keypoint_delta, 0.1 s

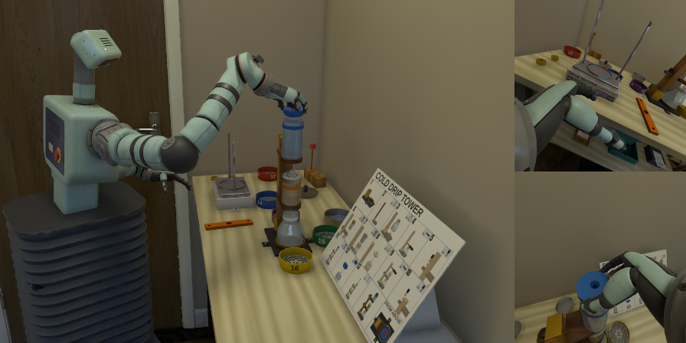R 105 325 1384, 31 73 61, 88 3 -47, 39, tips 13 3 105, 13 72 106, 5 38 53. L -289 694 1693, 58 39 -71, -74 -11 -66, 81, tips 13 10 103, 18 -89 104, 3 -90 105. Base. Camera 1570, 0 35 94, 100 0 0

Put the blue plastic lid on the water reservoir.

R499502500514501493488500506t501514500i501486499m500500500 L500500500 B500500500
